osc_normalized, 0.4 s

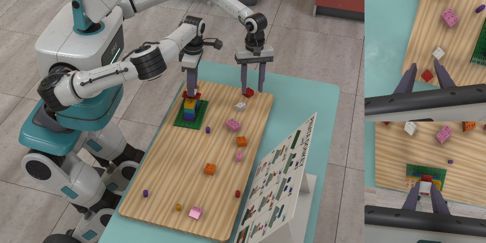R 391 89 124, 0 0 -100, 0 -100 0, 31. L 591 204 77, 5 -13 -99, -93 -37 0, 49. Base. Camera 733 -1436 1348, -18 73 -66, 97 24 0

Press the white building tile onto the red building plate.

[-0.004, -0.003, -0.044, 0.000, 0.000, 0.000, 0.68, 0.000, 0.000, 0.000, 0.000, 0.000, 0.000, 0.23, 0.000, 0.000, 0.000]
